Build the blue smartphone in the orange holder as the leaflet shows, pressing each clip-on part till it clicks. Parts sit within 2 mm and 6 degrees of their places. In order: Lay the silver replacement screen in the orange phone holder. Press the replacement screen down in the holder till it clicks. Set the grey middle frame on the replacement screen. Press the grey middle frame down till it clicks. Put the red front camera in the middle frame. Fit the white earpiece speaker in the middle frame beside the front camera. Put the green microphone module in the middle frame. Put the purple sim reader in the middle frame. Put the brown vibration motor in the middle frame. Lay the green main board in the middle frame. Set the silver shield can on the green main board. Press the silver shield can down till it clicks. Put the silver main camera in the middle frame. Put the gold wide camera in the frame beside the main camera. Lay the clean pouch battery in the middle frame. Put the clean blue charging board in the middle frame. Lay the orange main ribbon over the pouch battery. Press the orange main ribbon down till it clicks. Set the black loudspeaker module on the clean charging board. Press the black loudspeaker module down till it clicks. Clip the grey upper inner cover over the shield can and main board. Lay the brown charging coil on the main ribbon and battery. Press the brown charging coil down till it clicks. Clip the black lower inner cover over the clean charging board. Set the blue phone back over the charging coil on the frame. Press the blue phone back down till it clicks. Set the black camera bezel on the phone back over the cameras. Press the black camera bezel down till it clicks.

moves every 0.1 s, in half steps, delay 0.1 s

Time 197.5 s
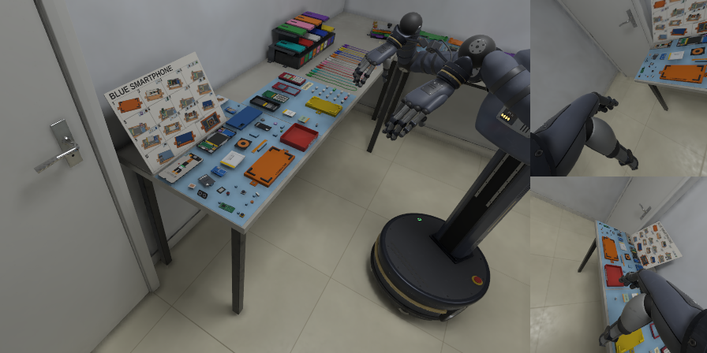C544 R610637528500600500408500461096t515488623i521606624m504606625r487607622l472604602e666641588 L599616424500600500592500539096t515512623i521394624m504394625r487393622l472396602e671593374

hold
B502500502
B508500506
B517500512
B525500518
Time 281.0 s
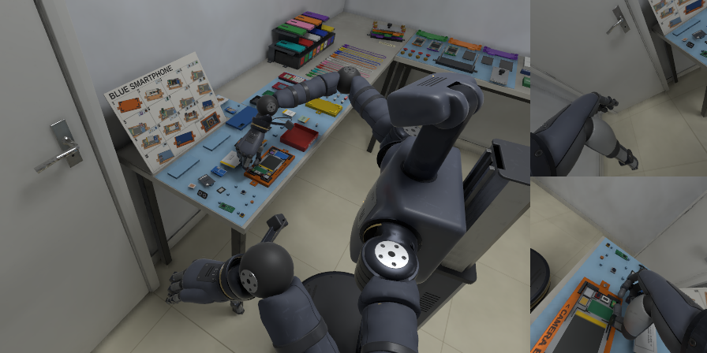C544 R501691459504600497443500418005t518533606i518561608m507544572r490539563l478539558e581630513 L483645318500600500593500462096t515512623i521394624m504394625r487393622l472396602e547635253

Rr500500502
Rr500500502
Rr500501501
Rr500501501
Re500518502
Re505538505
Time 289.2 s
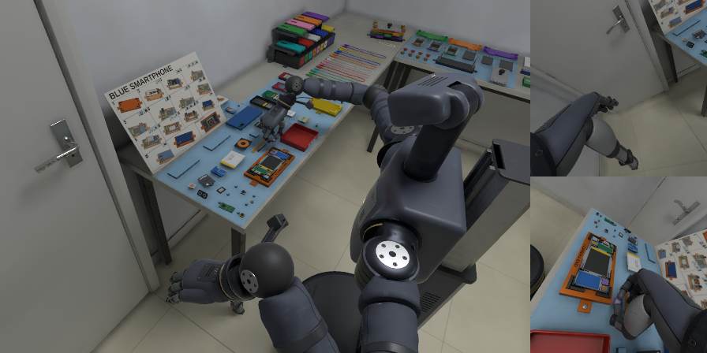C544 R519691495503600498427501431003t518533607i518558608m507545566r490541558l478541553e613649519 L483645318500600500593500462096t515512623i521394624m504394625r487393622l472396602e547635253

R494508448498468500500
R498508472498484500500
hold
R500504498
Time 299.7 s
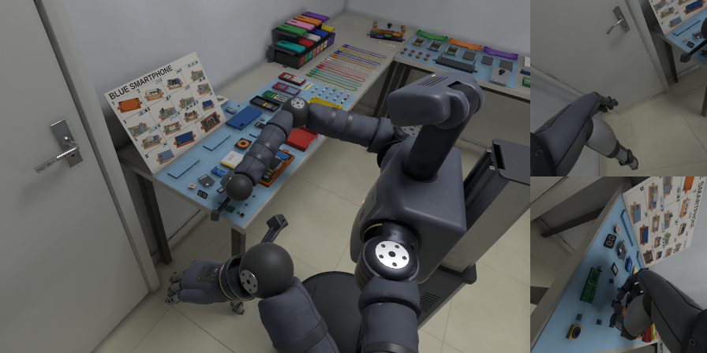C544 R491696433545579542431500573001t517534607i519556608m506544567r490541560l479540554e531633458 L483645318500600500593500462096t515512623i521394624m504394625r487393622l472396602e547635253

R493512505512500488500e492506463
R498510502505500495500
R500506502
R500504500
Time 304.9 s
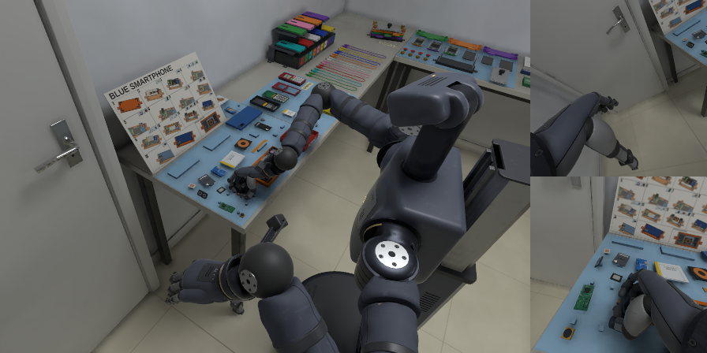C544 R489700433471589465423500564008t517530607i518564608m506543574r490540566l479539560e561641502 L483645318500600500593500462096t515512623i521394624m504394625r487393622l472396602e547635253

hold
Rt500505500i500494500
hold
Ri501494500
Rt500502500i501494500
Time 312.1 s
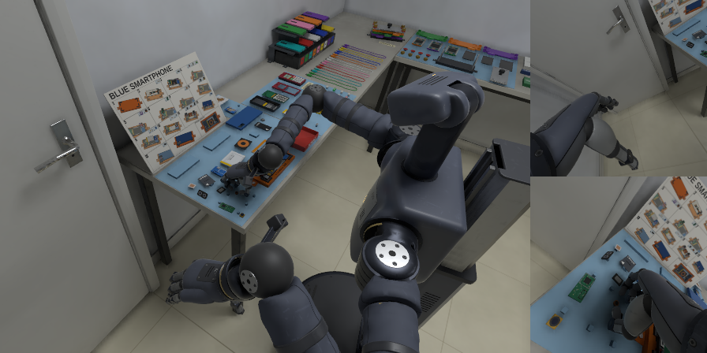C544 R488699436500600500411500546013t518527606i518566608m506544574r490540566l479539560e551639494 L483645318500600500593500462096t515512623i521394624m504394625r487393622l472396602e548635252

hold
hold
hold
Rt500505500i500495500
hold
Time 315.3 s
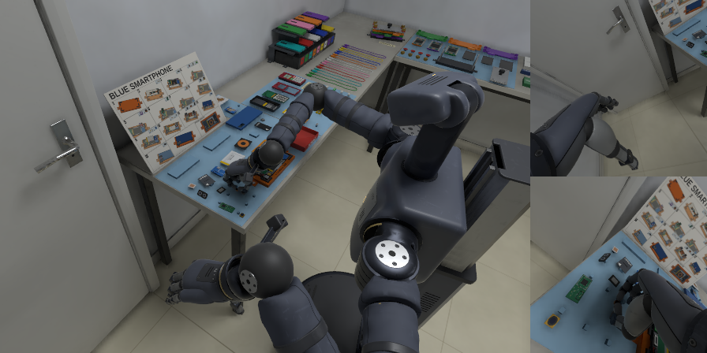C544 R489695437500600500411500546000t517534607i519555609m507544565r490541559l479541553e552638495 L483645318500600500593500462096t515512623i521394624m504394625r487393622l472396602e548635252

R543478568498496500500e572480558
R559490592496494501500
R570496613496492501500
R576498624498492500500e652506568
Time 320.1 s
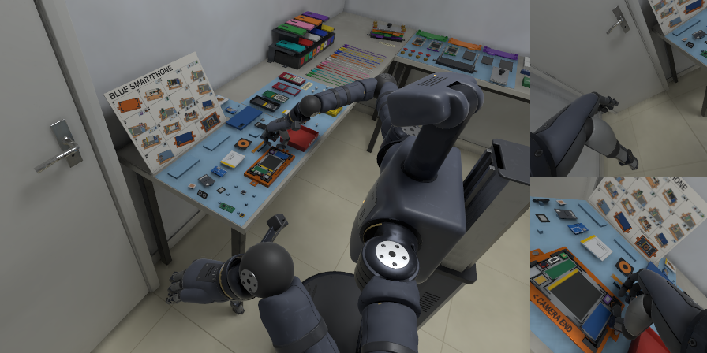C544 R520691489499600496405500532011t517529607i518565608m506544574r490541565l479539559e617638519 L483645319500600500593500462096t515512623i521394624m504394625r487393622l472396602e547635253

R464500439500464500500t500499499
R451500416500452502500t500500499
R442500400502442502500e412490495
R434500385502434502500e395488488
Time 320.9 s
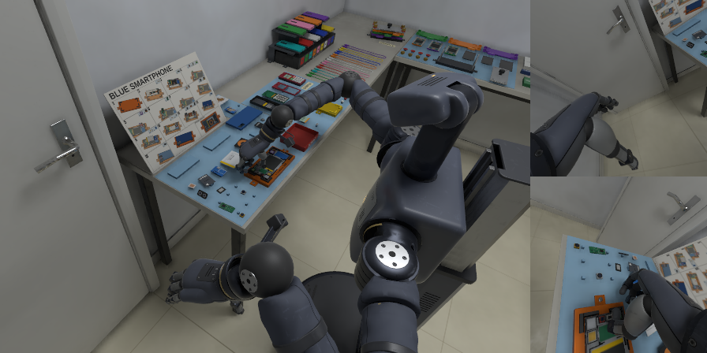C544 R498691450501600498411500455017t517525607i517569608m506544574r490540566l479539559e580635513 L483645319500600500593500462096t515512623i521394624m504394625r487393622l472396602e547635253

R437498392500436502500
R450506409500446502500
R461518427500458502500
R472524452500472502500
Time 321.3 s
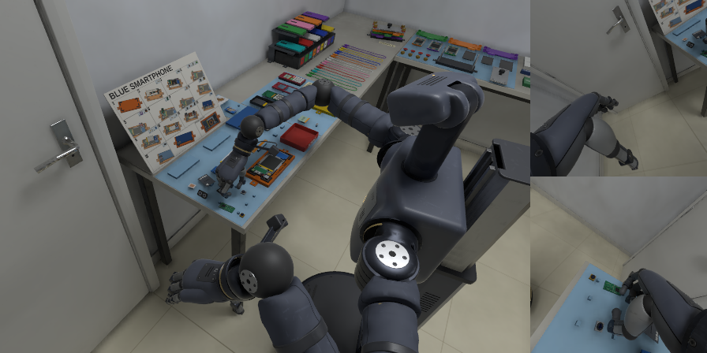C544 R485692426501600500442500419017t517525607i517569608m506544574r490540566l479539559e557638499 L483645318500600500593500462096t515512623i521394624m504394625r487393622l472396602e547635253

R484528472500482502500
R492524489
R498518498
R500510502
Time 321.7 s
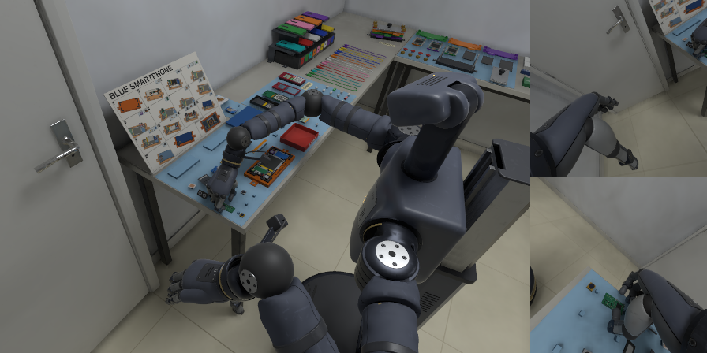C544 R481697418501600500455500411017t517525607i517569608m506544574r490540566l479539559e549643492 L483645318500600500593500462096t515512623i521394624m504394625r487393622l472396602e547635253

R502506502
hold
R500502500
hold
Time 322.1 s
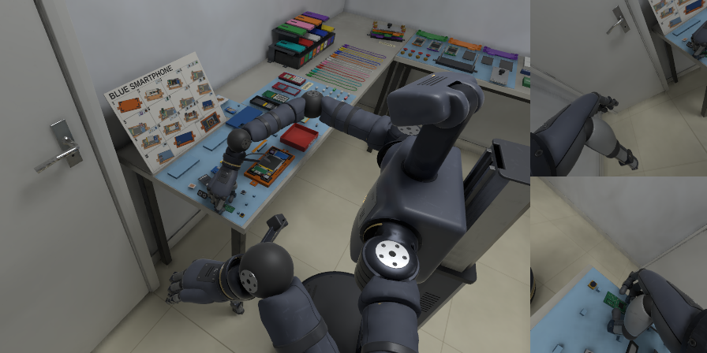C544 R481699419500600500455500411017t517525607i517569608m506544574r490540566l479539559e550644492 L483645318500600500593500462096t515512623i521394624m504394625r487393622l472396602e547635253

hold
hold
R500504500
R500508500500498500500
R500510500
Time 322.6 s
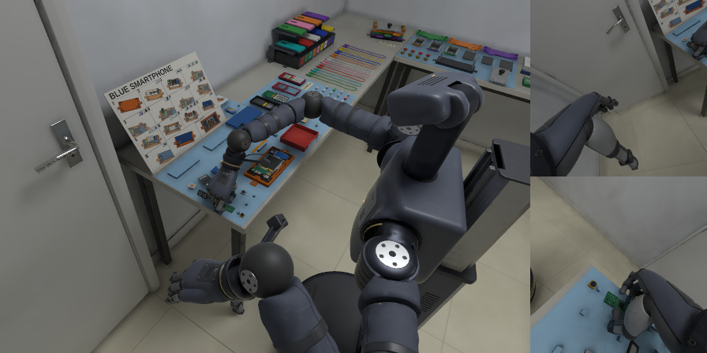C544 R481699419500600500455500411017t517525607i517569608m506544574r490540566l479539559e550645492 L483645318500600500593500462096t515512623i521394624m504394625r487393622l472396602e547635253

R500506500
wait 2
Rt500505500i500495500
hold
Ri501495500
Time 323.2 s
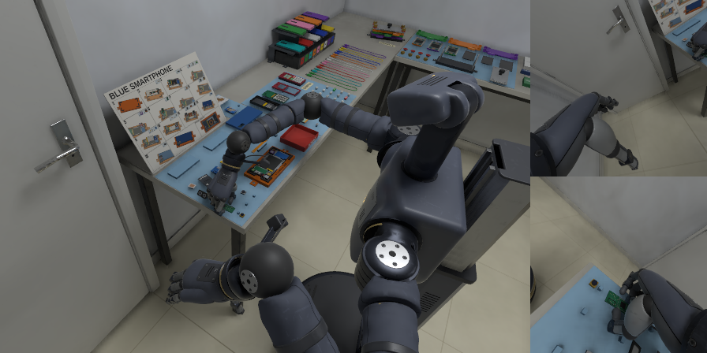C544 R481700418500600500455500411015t517526607i517568608m506544574r490540566l479539559e549645492 L483645318500600500593500462096t515512623i521394624m504394625r487393622l472396602e547635253

Ri501495500
Rt500501500i500495500
Rt500498500i500499500
R500502500t500500499i500498499m500500499r500500499l500500499
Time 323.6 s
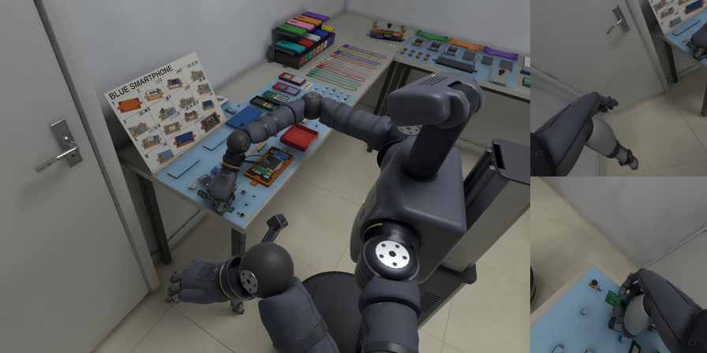C544 R481700418500600500455500411009t517529607i518563608m506544574r490540566l479539559e549645492 L483645318500600500593500462096t515512623i521394624m504394625r487393622l472396602e547635253

Rt501501498i501497498m501500497r500500497l500500497
Rt501504498i501495498
Rm500500497r500500497
Rt500503499m500500497r500500497l501501498
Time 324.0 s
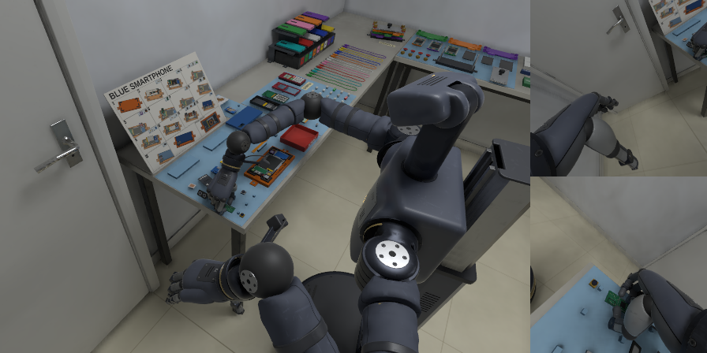C544 R481701418500600500455500411009t518529606i518563608m507544571r490540564l479540557e549646492 L483645318500600500593500462096t515512623i521394624m504394625r487393622l472396602e547635253

Rm500500497l501501498
Rm500500497r500500497l500501498
hold
R500500500m500501498r500501498l500500498
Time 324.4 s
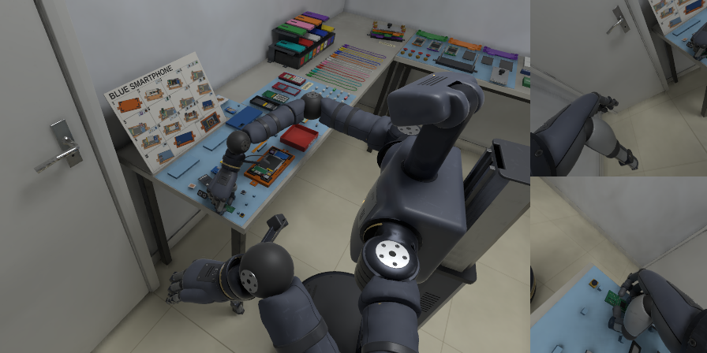C544 R481700419500600500455500411009t518529607i518563608m506544567r490540560l479541554e549645492 L483645318500600500593500462096t515512623i521394624m504394625r487393622l472396602e547635253

R500498500
R500490500
R500478500r500502499
R505468507
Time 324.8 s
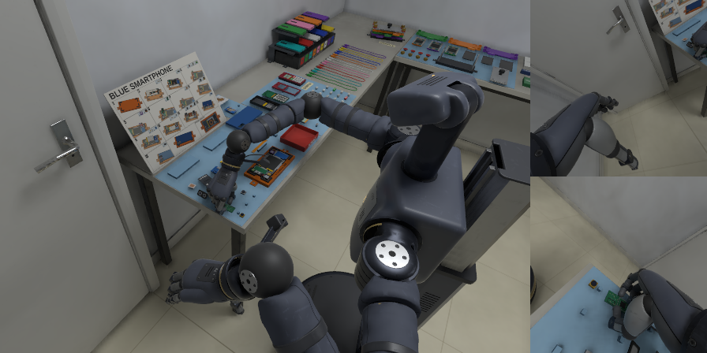C544 R481699418500600500455500411010t518529607i518563608m506545566r490541559l479541553e549645492 L483645318500600500593500462096t515512623i521394624m504394625r487393622l472396602e547635253

R515460522500502500500
R531462546500504498500
R548474576498506498500e561486555
R564488599497506496500e585488568
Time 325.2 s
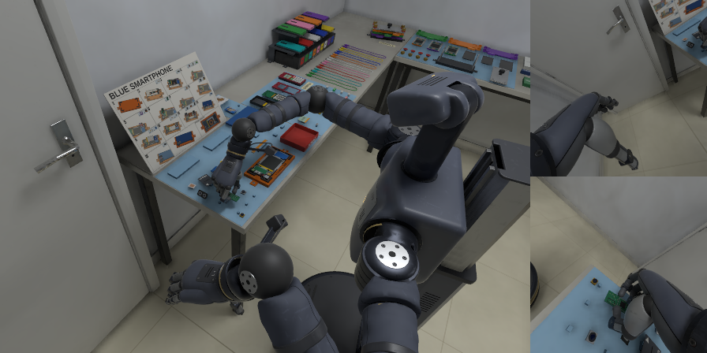C544 R485691426501600500453500411010t518529607i518563608m506545566r490542558l479541553e554642496 L483645318500600500593500462096t515512623i521394624m504394625r487393622l472396602e547635253

R574496614497508496500
R574500612499508496500
R568504603499506496500
R555508583499506496500
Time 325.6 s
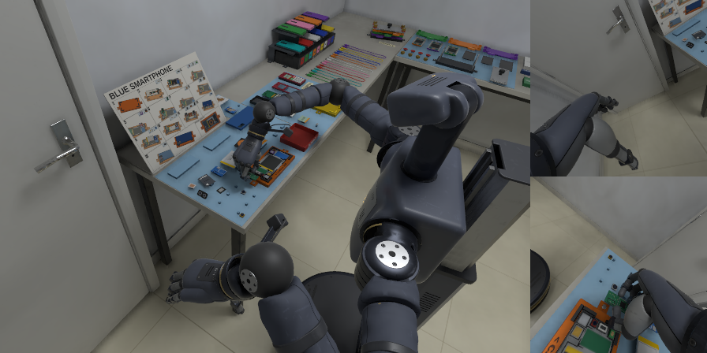C544 R501690450502600498448500414010t518529607i518563608m506545566r490542558l479540553e575641511 L483645319500600500593500462096t515512623i521394624m504394625r487393622l472396602e547635253

R537510557e558500520
R519508531500502498500
R506506511
hold
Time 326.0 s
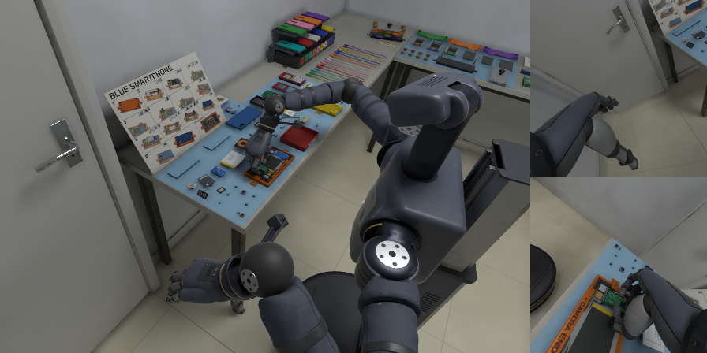C544 R508692461504600497446500416010t518529607i518563608m506545566r490542558l479540553e588642516 L483645319500600500593500462096t515512623i521394624m504394625r487393622l472396602e547635253

hold
R500500500
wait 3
R500500500500500498500
R500502500501498496500
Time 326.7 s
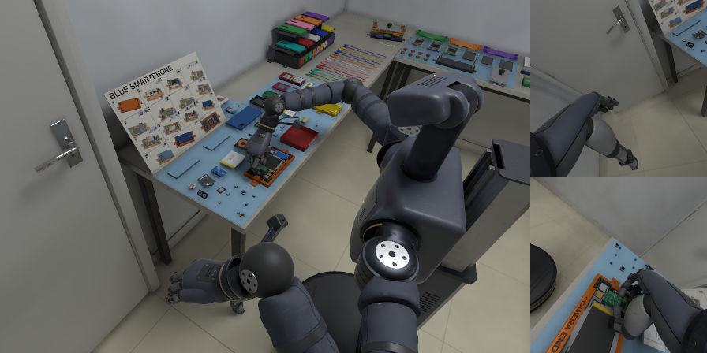C544 R508693461504600498446500416010t518529607i518563608m506545566r490542558l479540553e588642516 L483645318500600500593500462096t515512623i521394624m504394625r487393622l472396602e547635253

R500504500
R498506500
R500506502
R500506502
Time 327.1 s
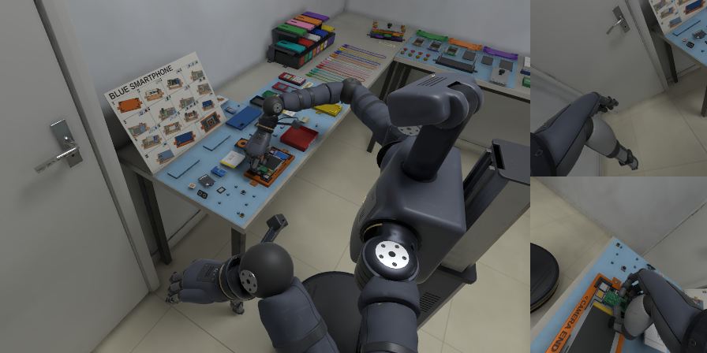C544 R508693461506600498447502415010t518529607i518563608m506545566r490542558l479540553e587642516 L483645318500600500593500462096t515512623i521394624m504394625r487393622l472396602e547635253

R500504500
hold
hold
Rt499502499i500497499
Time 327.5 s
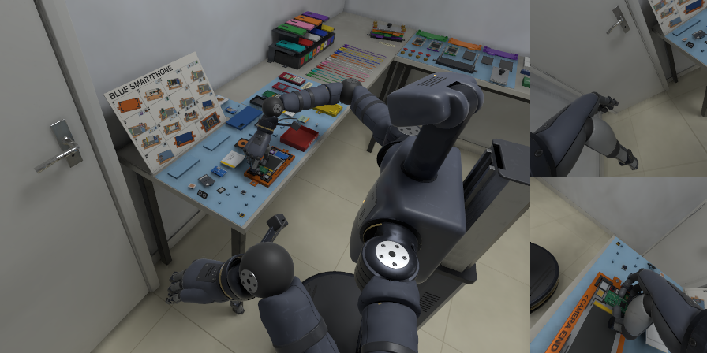C544 R508694461506600498447502415010t518529607i518563608m506545566r490542558l479540553e587643516 L483645318500600500593500462096t515512623i521394624m504394625r487393622l472396602e547635253

Rt500501500i500499500
R500496500t500499500i500501500
R500494500t500497500i500502500
R500492500t500497500i500503500
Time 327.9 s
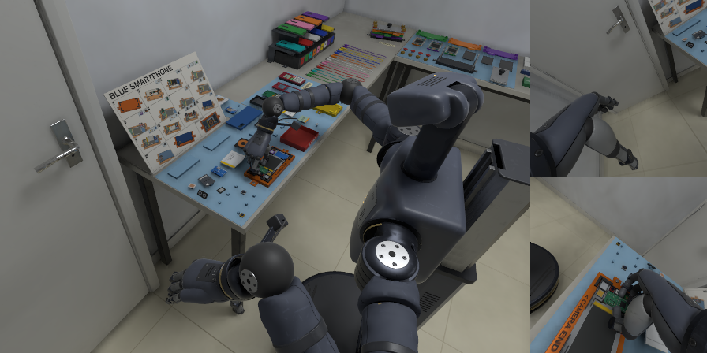C544 R507694461506600498447502415010t518529607i518563608m506545566r490542558l479540553e587643516 L483645318500600500593500462096t515512623i521394624m504394625r487393622l472396602e547635253

R500492500i500503500m500499503r500500502l500500502
R500490500m500499505l500500503
R500488500t500501499m500500506r500497504l500499503
R500490500m500500505r500498504l500500503
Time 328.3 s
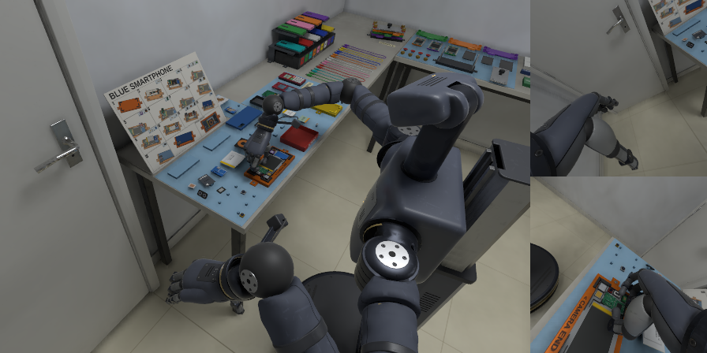C544 R507692461506600498447502415014t518526607i518566608m506544570r490542560l478540555e587642516 L483645318500600500593500462096t515512623i521394624m504394625r487393622l472396602e547635253

R500494502r499500503l500500502
Rm500500502r500501503l500500502
R500498500r500500502
hold
Rr500499501l501500501
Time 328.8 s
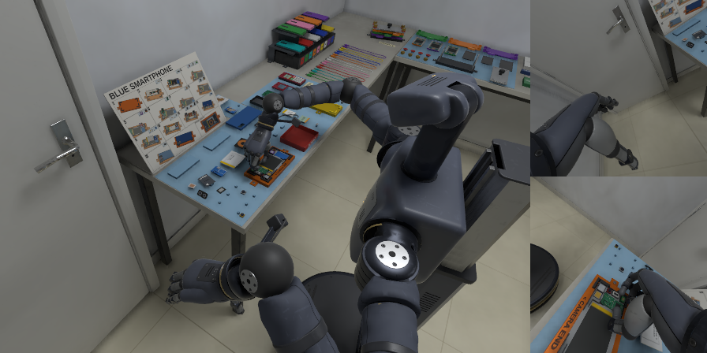C544 R507691461506600498447502415013t518527606i518567608m506544574r490541565l478540558e587642516 L483645318500600500593500462096t515512623i521394624m504394625r487393622l472396602e547635253

R498500498500502500500t499496500i499504499
R487500496500510500500t499495500i499505499r500500501
R470500490500522500500i499504500l500499501
R442500480502542500500
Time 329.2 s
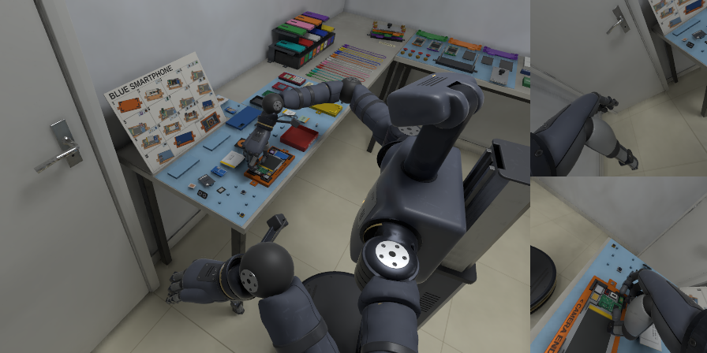C544 R505691460506600498442502419019t517523606i517571607m506544574r490540566l479540559e586641516 L483645319500600500593500462096t515512623i521394624m504394625r487393622l472396602e547635253

R417500470502560502500e444478480
R399500463503570504500e429468470
R391500460505578503500e415474458
R382500457505584503500e396494439
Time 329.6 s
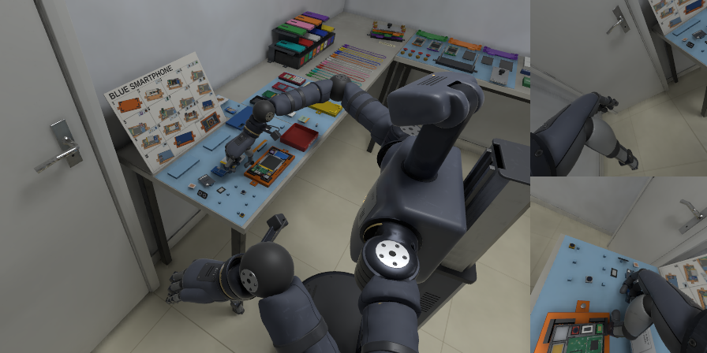C544 R487691453504600497412503453020t517522606i517571608m506544574r490540566l478539560e575637511 L483645318500600500593500462096t515512623i521394624m504394625r487393622l472396602e547635253

R374498455505592503500e382502417 Le502496500
R378502456505590503500e381496399
R391508460505578505500
R419514470505560505500
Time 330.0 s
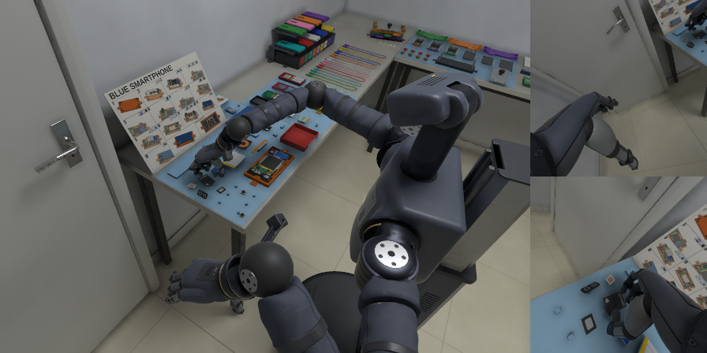C544 R461691444502600498401502515020t517522606i517571608m506544574r490540566l478539560e551636494 L483645318500600500593500462096t515512623i521394624m504394625r487393622l472396602e547635253

R448520480503540504500
R472522492502522502500
R490518500
R498510500
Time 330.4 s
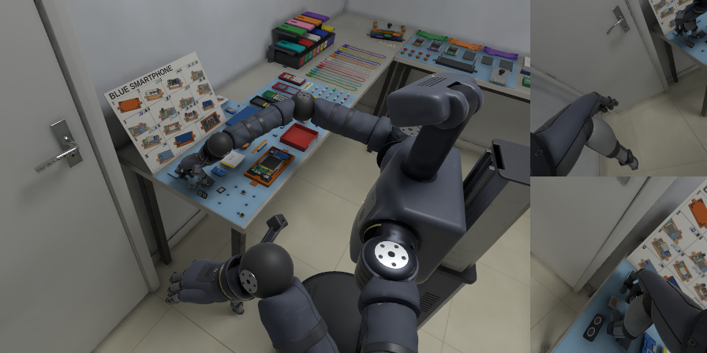C544 R451695440500600500408500540020t517522606i517571608m506544574r490540566l479539560e539638478 L483645318500600500593500462096t515512623i521394624m504394625r487393622l472396602e547635253

R500506500
hold
hold
R502500500
hold
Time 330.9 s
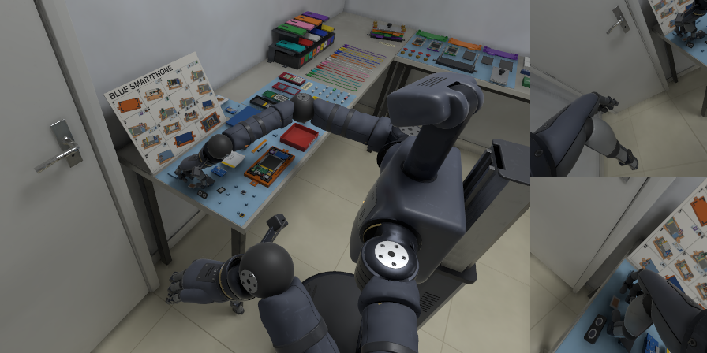C544 R450697440500600500408500540020t517522606i517571608m506544574r490540566l478539560e539639478 L483645318500600500593500462096t515512623i521394624m504394625r487393622l472396602e547635253

hold
Rt500501500i500499500
R500506500t501505500i501495500
R502510500
Ri500495500
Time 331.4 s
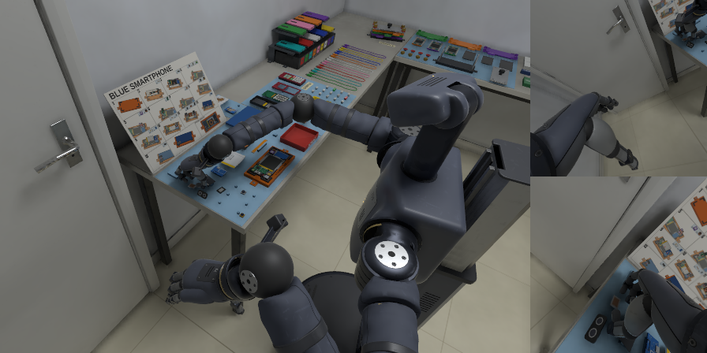C544 R451697440500600500408500540018t517524606i517570608m506544574r490540566l478539560e539639478 L483645318500600500593500462096t515512623i521394624m504394625r487393622l472396602e547635253

Rt500502500i500495500
Ri501495500
Rt500502500i501495500
Rt500503500i501495500
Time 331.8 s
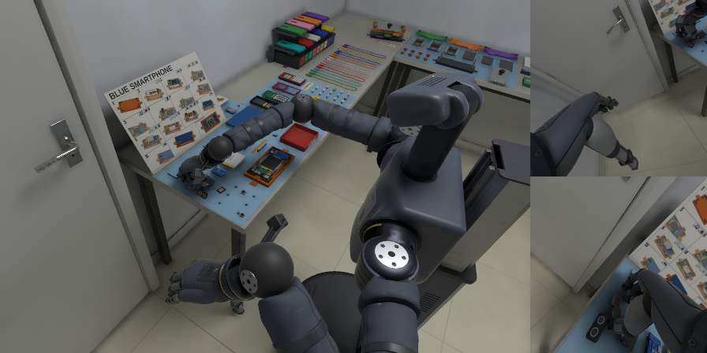C544 R451698440500600500408500540011t517528606i518563608m506544574r490540566l478539560e539640478 L483645318500600500593500462096t515512623i521394624m504394625r487393622l472396602e547635253

Rt500504500i500500499
Rt500501499i500498498
Rt500502498i500496497m500500497r500500497l501500498
hold
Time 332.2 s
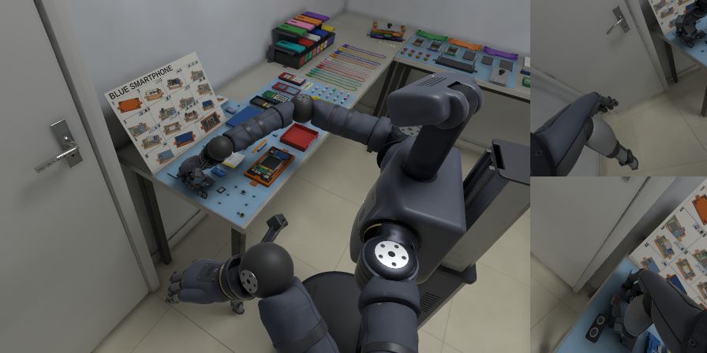C544 R451698440500600500408500540009t517530607i518563608m506544574r490540566l478539560e539640478 L483645318500600500593500462096t515512623i521394624m504394625r487393622l472396602e547635253

R500500500i501495499m500500497r500500497l501500497
R500498500m500500497r500500497
R500494500m500500497r500500497l500500497
R500488500i501495498m500500497r500500497
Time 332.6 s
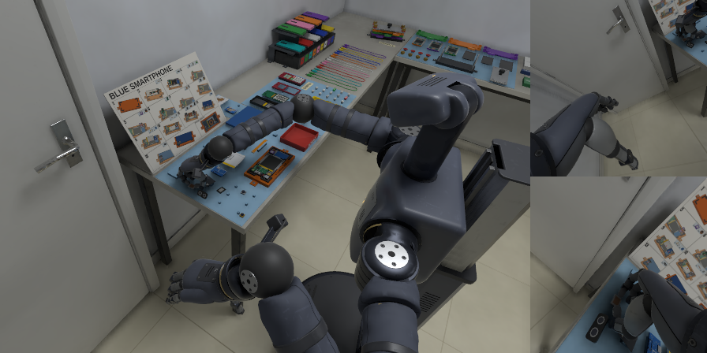C544 R451698440500600500408500540009t517530606i518562609m507544570r490540562l479539557e539640478 L483645318500600500593500462096t515512623i521394624m504394625r487393622l472396602e547635253

R502482502
R513474506500502500500m500500497r500501498l500501498
R530470514
R558476523498504500500e534480549
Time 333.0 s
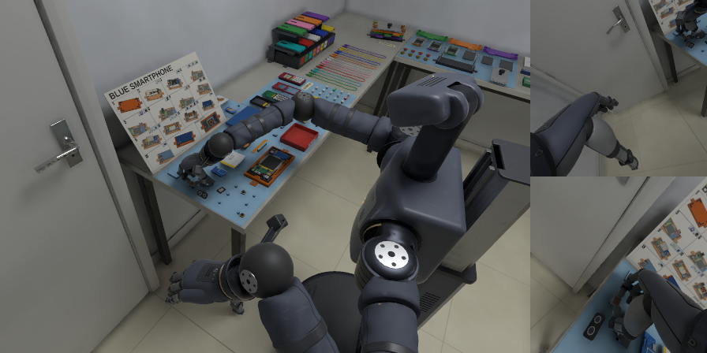C544 R452694440500600500409500540009t517530606i518562609m507544567r490540560l479539554e540638479 L483645318500600500593500462096t515512623i521394624m504394625r487393622l472396602e547635253

R582486534498508500500r499501499l500501499e550478565
R606494544498510500500
R623500552496510501500
R630500555496510501500
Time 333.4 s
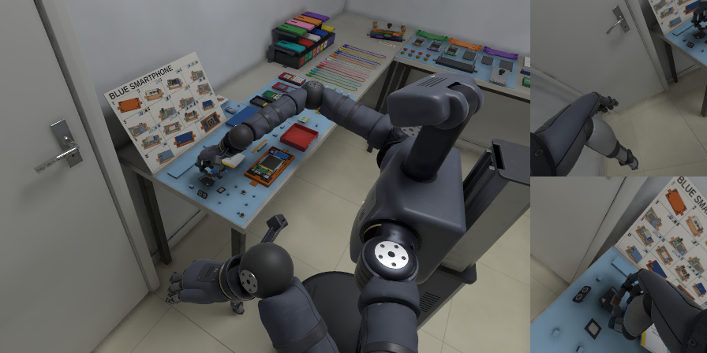C544 R469691447499600499411499545009t517530606i518562609m507544565r490542558l478541553e550634493 L483645318500600500593500462096t515512623i521394624m504394625r487393622l472396602e547635253

R630500553498510500500e600496574
R616502547498508498500e594496558
R597506538498508498500e584502546
R567510526e559504527
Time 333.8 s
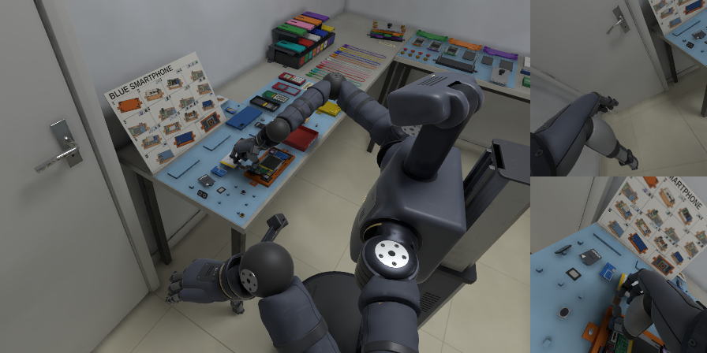C544 R496691459497600497414499551009t517530606i518562609m507544565r490542558l478541553e571634509 L483645319500600500593500462096t515512623i521394624m504394625r487393622l472396602e547635252

R541510516500504498500
R520508509
R507506503
hold
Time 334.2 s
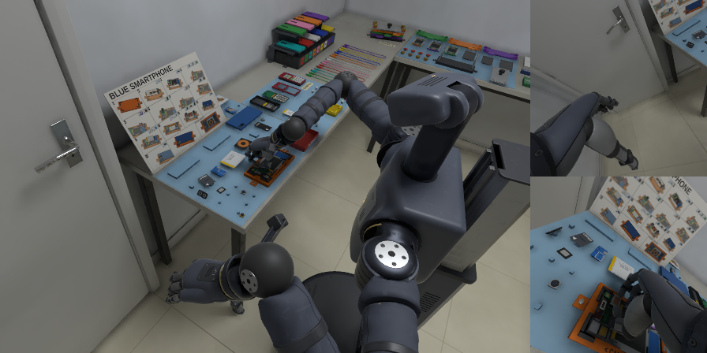C544 R506692463497600496416500554009t517530606i518562609m507544565r490542558l478541553e580635513 L483645318500600500593500462096t515512623i521394624m504394625r487393622l472396602e547635253

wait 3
R500500500
hold
hold
R500502502500488500500
R500502502500480502500
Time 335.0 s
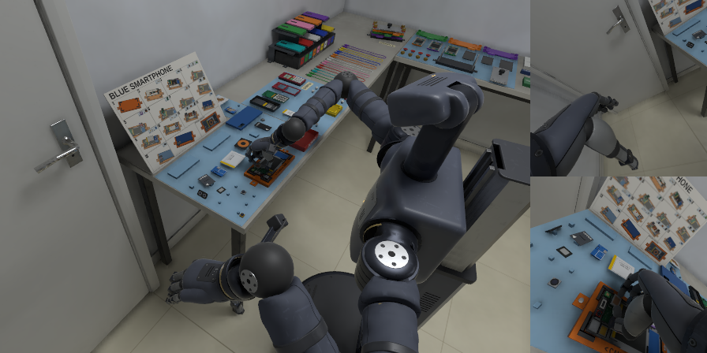C544 R506693463498600496416500554009t517530606i518562609m507544565r490542558l478541553e580635513 L483645318500600500593500462096t515512623i521394624m504394625r487393622l472396602e547635253

R502502502500486502500
R502504500
R500506500
hold
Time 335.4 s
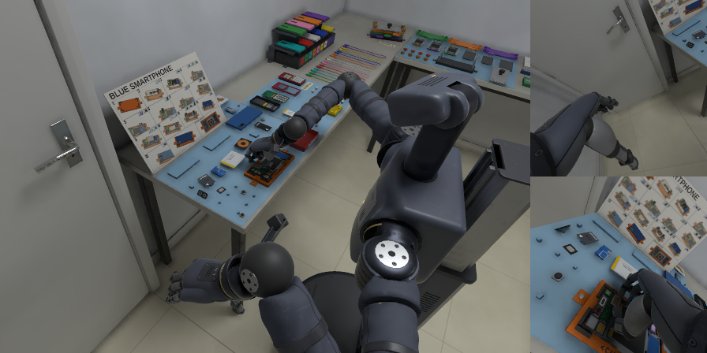C544 R506693463497600496411499546009t517530606i518562609m507544565r490542558l478541553e583636514 L483645319500600500593500462096t515512623i521394624m504394625r487393622l472396602e547635253

R500504500
hold
hold
hold
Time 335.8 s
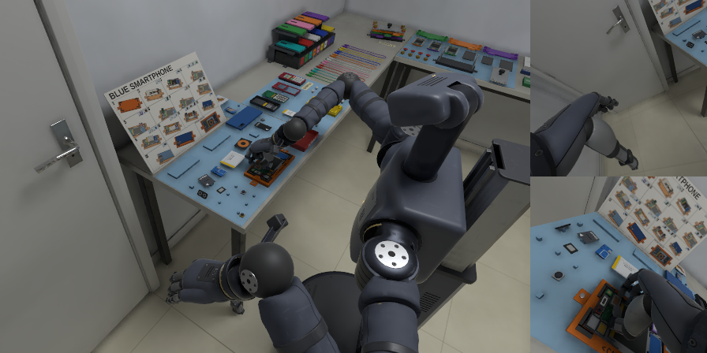C544 R506694463497600496411499546009t517530606i518562609m507544565r490542558l478541553e583636514 L483645318500600500593500462096t515512623i521394624m504394625r487393622l472396602e547635253

R500500500t500501500i500497499
Rt501500500i500499500
R500498500t500498500i500502500
R500496500t500497500i500503500
R500492500i499505500m500500501r500500501l500500501
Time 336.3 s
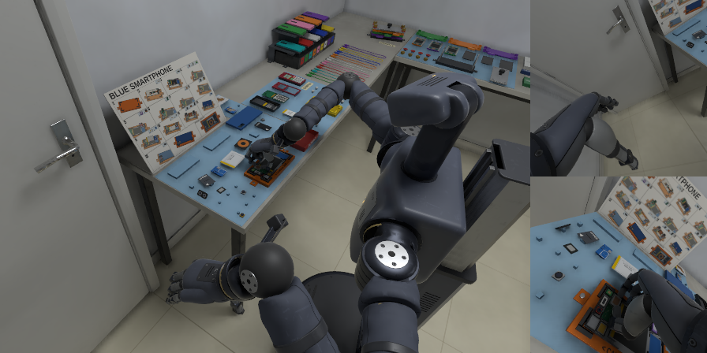C544 R506694463497600496411499546009t518529606i518562609m507544565r490542558l478541553e583636514 L483645318500600500593500462096t515512623i521394624m504394625r487393622l472396602e547635253

R500492500t499500500m500499505r500500502l501498502
R500492502t500501500i500501499m500500506l501498503
Rm500500506r501497504l501498503
R500498500m500500504
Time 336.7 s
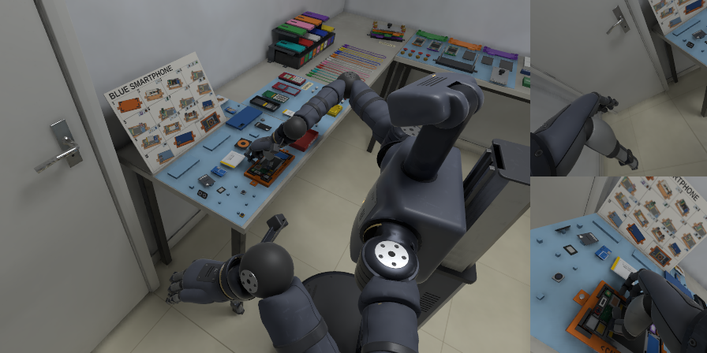C544 R506693463497600496411499546013t517527607i517567609m507543570r490541560l479539555e583636515 L483645318500600500593500462096t515512623i521394624m504394625r487393622l472396602e547635253

Rr500498503l500500502
Rl500500502
Rm500500501r500501501
Rt500504500i500496500r500502503l500501502
R500500500500502500500t500505500i500495500
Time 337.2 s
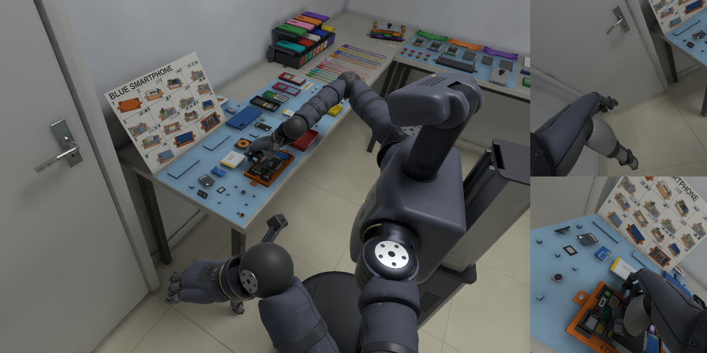C544 R506692463497600496411499546012t517528607i518566608m507543574r490539564l479538558e583636515 L483645318500600500593500462096t515512623i521394624m504394625r487393622l472396602e547635253

R500500500502504500500i500495500
R498502498502508498500i500495500
R498504498502510498500i501495500
R498504498504510497500t500501500i501495500
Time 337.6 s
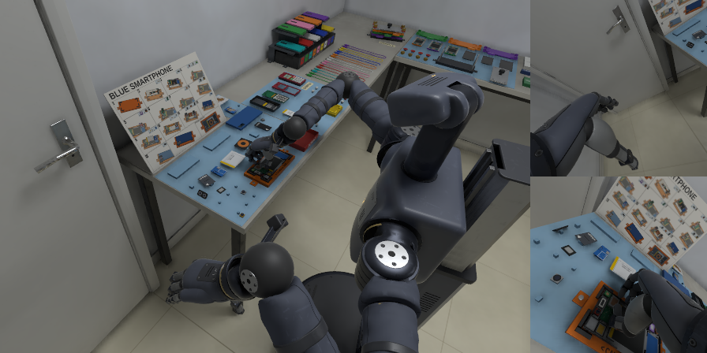C544 R506693463498600497413500549004t517533607i518561608m507543574r490541566l478539559e582636514 L483645318500600500593500462096t515512623i521394624m504394625r487393622l472396602e547635253

R500502498504510497500t500502500i501495500
R500502498504508497500t500503500i500495500
R498500498502506498500t500504500i500495500
R498502500
